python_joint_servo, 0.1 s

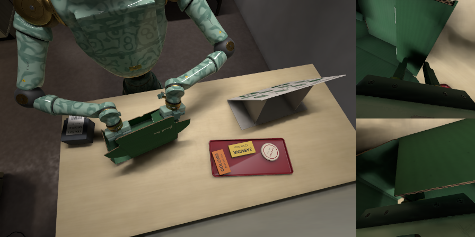R joints 44 40 -78 107 42 -81 93, 452 -162 22, 49 4 -87, -8 100 0, 2. L joints 56 34 -82 109 55 -79 111, 456 74 79, 42 -24 -88, -9 95 -30, 40. Torso joints 369. Base. Camera 724 -5 853, -35 15 -92, 35 94 2
right.servo_j([0.776, 0.697, -1.367, 1.871, 0.727, -1.408, 1.628])
right.gripper.move(0.002)
left.servo_j([0.974, 0.591, -1.433, 1.906, 0.965, -1.381, 1.930])
left.gripper.move(0.040)
torso.move(0.369)
base.move(0.000, 0.000, 0.000)

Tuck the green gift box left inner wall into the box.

right.servo_j([0.773, 0.692, -1.370, 1.859, 0.717, -1.399, 1.627])
right.gripper.move(0.000)
left.servo_j([1.000, 0.487, -1.480, 1.825, 1.018, -1.566, 1.976])
